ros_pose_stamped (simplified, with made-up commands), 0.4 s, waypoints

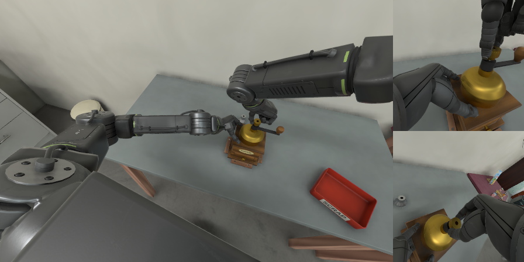R 523 -3 199, 0 0 -100, 58 -82 0, 12, tips 13 22 104, 12 57 106, 6 36 62, -8 34 55, -18 32 50. L 517 43 109, 9 -67 -74, -99 -12 -1, 48, tips 19 1 105, 16 -81 107, 5 -37 60, -8 -34 54, -18 -33 48. Base. Camera 117 33 626, 53 25 -81, 43 -90 0
right_pose: {position: {x: 0.5231, y: -0.0032, z: 0.1985}, orientation: {x: 0.953, y: 0.304, z: 0.002, w: 0.001}}
right_gripper: {position: 0.0122}
right_thumb: {thumb_x: 0.0130, thumb_y: 0.0217, thumb_z: 0.1044}
right_index: {index_x: 0.0125, index_y: 0.0569, index_z: 0.1057}
right_middle: {middle_x: 0.0056, middle_y: 0.0362, middle_z: 0.0624}
right_ring: {ring_x: -0.0084, ring_y: 0.0335, ring_z: 0.0553}
right_little: {little_x: -0.0180, little_y: 0.0322, little_z: 0.0495}
left_pose: {position: {x: 0.5166, y: 0.0431, z: 0.1088}, orientation: {x: 0.695, y: -0.621, z: 0.275, w: 0.238}}
left_gripper: {position: 0.0477}
left_thumb: {thumb_x: 0.0194, thumb_y: 0.0014, thumb_z: 0.1051}
left_index: {index_x: 0.0161, index_y: -0.0807, index_z: 0.1067}
left_middle: {middle_x: 0.0051, middle_y: -0.0370, middle_z: 0.0603}
left_ring: {ring_x: -0.0079, ring_y: -0.0340, ring_z: 0.0537}
left_little: {little_x: -0.0181, little_y: -0.0333, little_z: 0.0483}
base: {forward: 0.0000, left: 0.0000, turn_left: 0.000}

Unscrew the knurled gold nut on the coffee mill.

right_pose: {position: {x: 0.5240, y: -0.0037, z: 0.1980}, orientation: {x: 0.893, y: 0.451, z: -0.001, w: 0.002}}
right_gripper: {position: 0.0000}
right_thumb: {thumb_x: 0.0136, thumb_y: 0.0333, thumb_z: 0.1017}
right_index: {index_x: 0.0145, index_y: 0.0426, index_z: 0.1018}
right_middle: {middle_x: 0.0056, middle_y: 0.0362, middle_z: 0.0600}
right_ring: {ring_x: -0.0084, ring_y: 0.0335, ring_z: 0.0533}
right_little: {little_x: -0.0175, little_y: 0.0332, little_z: 0.0480}
left_pose: {position: {x: 0.5164, y: 0.0439, z: 0.1023}, orientation: {x: 0.698, y: -0.619, z: 0.269, w: 0.239}}
left_gripper: {position: 0.0498}
left_thumb: {thumb_x: 0.0132, thumb_y: 0.0029, thumb_z: 0.1048}
left_index: {index_x: 0.0122, index_y: -0.0820, index_z: 0.1053}
left_middle: {middle_x: 0.0051, middle_y: -0.0370, middle_z: 0.0604}
left_ring: {ring_x: -0.0079, ring_y: -0.0340, ring_z: 0.0538}
left_little: {little_x: -0.0178, little_y: -0.0333, little_z: 0.0477}
